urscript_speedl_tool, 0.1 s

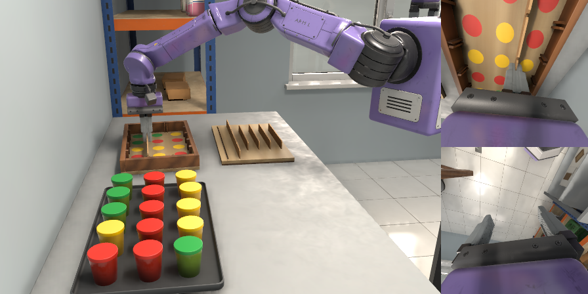R 709 124 1521, 0 100 0, -85 0 -53, 94. L -210 376 1114, -1 100 3, -98 0 -18, 2. Base. Camera 425, 0 35 94, 100 1 0

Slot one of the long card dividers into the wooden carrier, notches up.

speedl(in_tool([0.000, 0.000, 0.000, 0.00, 0.00, 0.00]), a=5) # right
rq_move(0) # right
speedl(in_tool([-0.001, 0.000, 0.024, 0.00, 0.00, 0.00]), a=5) # left
rq_move(255) # left
set_base([0.000, 0.000, 0.00])
